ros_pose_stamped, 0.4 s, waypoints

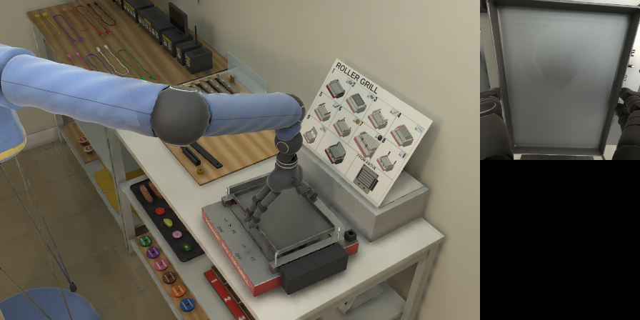R 699 -677 988, -1 1 -100, -98 19 1, 152, tips 0 -109 166, 15 109 165, -15 110 165. Base. Camera -150 -1535 2160, 48 61 -63, 78 -62 0
pose: {position: {x: 0.6992, y: -0.6768, z: 0.9882}, orientation: {x: 0.638, y: -0.770, z: -0.006, w: 0.003}}
gripper: {position: 0.1523}
thumb: {thumb_x: 0.0000, thumb_y: -0.1090, thumb_z: 0.1658}
index: {index_x: 0.0152, index_y: 0.1093, index_z: 0.1654}
middle: {middle_x: -0.0152, middle_y: 0.1096, middle_z: 0.1654}
base: {forward: 0.0000, left: 0.0000, turn_left: 0.000}

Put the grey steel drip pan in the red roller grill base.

pose: {position: {x: 0.6992, y: -0.6768, z: 0.9902}, orientation: {x: 0.637, y: -0.771, z: -0.001, w: 0.000}}
thumb: {thumb_x: 0.0000, thumb_y: -0.0920, thumb_z: 0.1738}
index: {index_x: 0.0152, index_y: 0.0932, index_z: 0.1736}
middle: {middle_x: -0.0152, middle_y: 0.0926, middle_z: 0.1734}
base: {forward: 0.0000, left: 0.0003, turn_left: 0.001}
